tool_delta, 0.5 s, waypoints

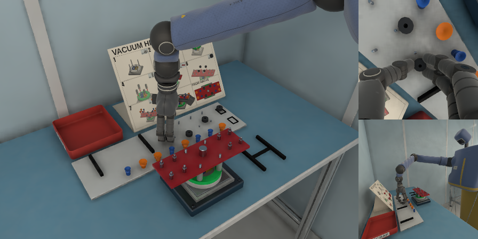R -37 722 825, 0 100 -2, -16 -2 -99, 14, tips 0 -18 176, 15 18 178, -15 18 177. Base. Camera 755, 0 63 78, 100 0 0

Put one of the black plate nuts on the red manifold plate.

R503504483500500500486t500507497i500495498m500494498 B500501500
